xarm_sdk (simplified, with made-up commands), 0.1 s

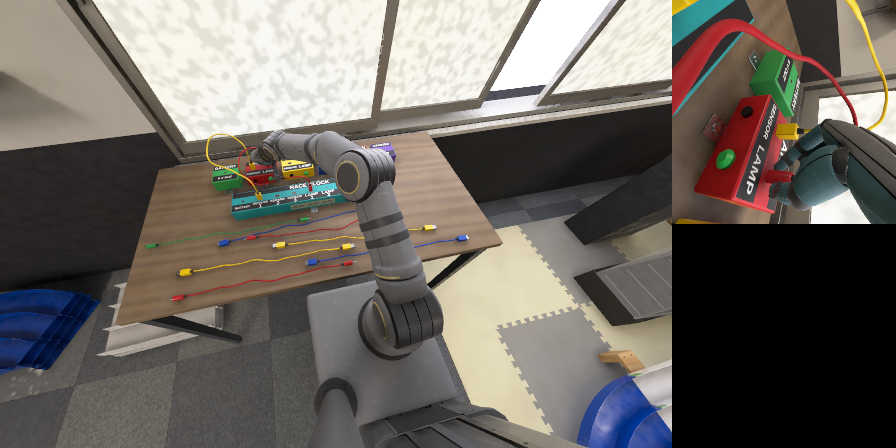R 653 254 60, 47 -20 -86, 42 91 2, 3, tips 6 29 104, 13 52 105, 6 38 53. Base. Camera 8 145 625, 52 -11 -85, -21 -98 0
arm.set_servo_cartesian([652.8, 253.7, 59.7, 178.6, 31.0, 154.4])
arm.set_gripper_position(30)
arm.move_thumb(6.2, 29.3, 103.8)
arm.move_index(13.2, 51.8, 105.1)
arm.move_middle(5.6, 37.8, 52.8)
base.move(0.0, 0.0, 0.0)

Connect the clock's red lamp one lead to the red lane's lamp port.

arm.set_servo_cartesian([653.2, 253.3, 67.2, 178.5, 31.4, 153.9])
arm.set_gripper_position(75)
arm.move_thumb(6.8, 24.9, 103.8)
arm.move_index(13.1, 55.3, 105.1)
base.move(0.0, -0.2, 0.0)
